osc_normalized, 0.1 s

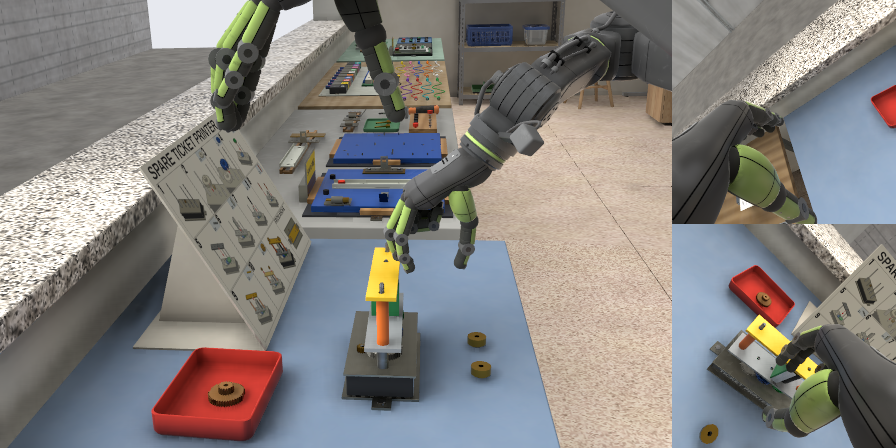R 438 -265 156, 1 0 -100, 100 5 1, 49, tips 14 15 124, 24 78 125, 6 78 125, -10 40 66, -22 40 59. L 550 67 410, 0 0 -100, -100 0 0, 96, tips 15 12 123, 21 -106 124, 4 -106 125, -13 -107 122, -28 -104 102. Base. Camera 503 619 513, 6 -94 -33, -100 -5 -3

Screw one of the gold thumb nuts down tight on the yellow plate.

[-0.094, 0.023, -0.081, 0.006, 0.001, 0.048, -0.02, 0.000, 0.000, 0.000, 0.000, 0.000, 0.000, 0.000, 0.000, 0.000, 0.000, 0.000, 0.000, 0.000, 0.000, 0.000, 0.000, 0.000, 0.000, 0.000, 0.000, 0.000, -1.00, 0.000, 0.000, 0.000, 0.000, 0.000, 0.000, 0.000, 0.000, 0.000, 0.000, 0.000, 0.000, 0.000, 0.000, 0.000, 0.000, 0.000, 0.000]
